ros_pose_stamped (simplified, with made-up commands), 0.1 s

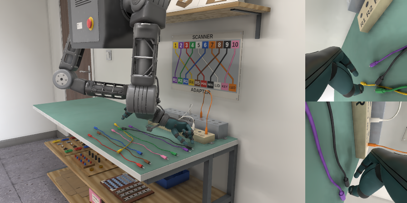R 297 -203 28, -4 -82 -57, 100 -4 -1, 12, tips 15 28 125, 15 66 125, 7 43 74, -10 40 66. L 220 214 73, -31 57 -76, -88 -47 0, 12, tips 15 -28 124, 15 -66 126, 6 -43 74, -10 -40 66. Base. Camera -510 -971 444, 60 77 -20, 79 -61 0
right_pose: {position: {x: 0.2972, y: -0.2033, z: 0.0282}, orientation: {x: 0.639, y: 0.615, z: -0.337, w: 0.317}}
right_gripper: {position: 0.0118}
right_thumb: {thumb_x: 0.0151, thumb_y: 0.0277, thumb_z: 0.1248}
right_index: {index_x: 0.0150, index_y: 0.0658, index_z: 0.1254}
right_middle: {middle_x: 0.0067, middle_y: 0.0434, middle_z: 0.0742}
right_ring: {ring_x: -0.0099, ring_y: 0.0399, ring_z: 0.0660}
left_pose: {position: {x: 0.2200, y: 0.2137, z: 0.0727}, orientation: {x: -0.803, y: 0.484, z: 0.299, w: 0.178}}
left_gripper: {position: 0.0119}
left_thumb: {thumb_x: 0.0150, thumb_y: -0.0277, thumb_z: 0.1243}
left_index: {index_x: 0.0150, index_y: -0.0658, index_z: 0.1257}
left_middle: {middle_x: 0.0064, middle_y: -0.0433, middle_z: 0.0745}
left_ring: {ring_x: -0.0099, ring_y: -0.0403, ring_z: 0.0659}
base: {forward: 0.0000, left: 0.0000, turn_left: 0.000}

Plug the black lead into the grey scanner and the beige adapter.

right_pose: {position: {x: 0.2972, y: -0.2033, z: 0.0251}, orientation: {x: 0.640, y: 0.615, z: -0.333, w: 0.317}}
right_gripper: {position: 0.0120}
right_thumb: {thumb_x: 0.0154, thumb_y: 0.0278, thumb_z: 0.1251}
right_index: {index_x: 0.0148, index_y: 0.0657, index_z: 0.1254}
right_ring: {ring_x: -0.0099, ring_y: 0.0399, ring_z: 0.0661}
left_pose: {position: {x: 0.2200, y: 0.2136, z: 0.0725}, orientation: {x: -0.803, y: 0.484, z: 0.299, w: 0.177}}
left_gripper: {position: 0.0113}
left_thumb: {thumb_x: 0.0152, thumb_y: -0.0280, thumb_z: 0.1250}
left_index: {index_x: 0.0148, index_y: -0.0657, index_z: 0.1256}
left_middle: {middle_x: 0.0063, middle_y: -0.0432, middle_z: 0.0747}
left_ring: {ring_x: -0.0099, ring_y: -0.0405, ring_z: 0.0654}
base: {forward: -0.0001, left: 0.0001, turn_left: 0.000}
